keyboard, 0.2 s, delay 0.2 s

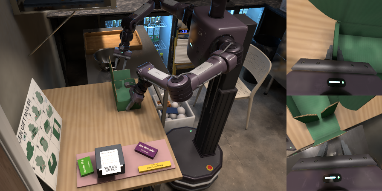R -132 870 1291, -22 93 -29, -98 -20 8, 42. L -64 932 982, -49 87 -11, -24 0 97, 9. Base. Camera 955, 2 65 76, 100 -3 0

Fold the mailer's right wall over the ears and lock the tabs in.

R> f23 w1 L> x2
